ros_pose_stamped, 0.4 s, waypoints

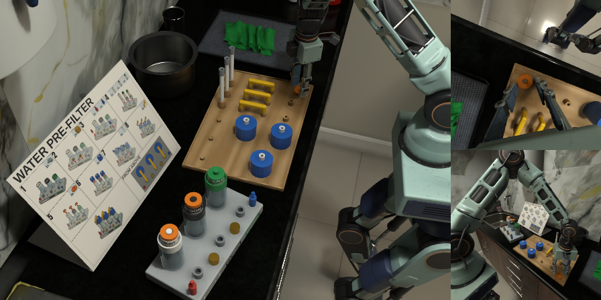R 351 -307 40, 0 -1 -100, -49 87 -1, 45. Base. Camera 370 883 1082, 11 -65 -75, -98 -17 0
pose: {position: {x: 0.3510, y: -0.3068, z: 0.0401}, orientation: {x: 0.254, y: -0.967, z: 0.003, w: 0.001}}
gripper: {position: 0.0449}
base: {forward: 0.0000, left: 0.0000, turn_left: 0.000}

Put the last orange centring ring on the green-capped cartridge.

pose: {position: {x: 0.3509, y: -0.3068, z: 0.0306}, orientation: {x: 0.254, y: -0.967, z: 0.004, w: 0.001}}
